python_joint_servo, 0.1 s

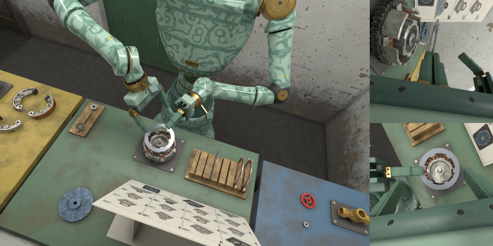R joints 95 32 -97 100 -105 64 -26, 496 -34 191, 12 46 -88, 97 -25 0, 110. L joints 37 29 -79 114 -21 -67 10, 470 8 115, 90 -38 -20, 19 -7 98, 2. Torso joints 359. Base. Camera 884 122 807, -54 -8 -84, -29 95 10
right.servo_j([1.663, 0.563, -1.696, 1.747, -1.830, 1.112, -0.461])
right.gripper.move(0.110)
left.servo_j([0.647, 0.505, -1.381, 1.982, -0.375, -1.162, 0.176])
left.gripper.move(0.002)
torso.move(0.359)
base.move(0.000, 0.000, 0.000)

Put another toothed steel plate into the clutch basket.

left.servo_j([0.632, 0.499, -1.389, 1.936, -0.428, -1.131, 0.207])
left.gripper.move(0.000)
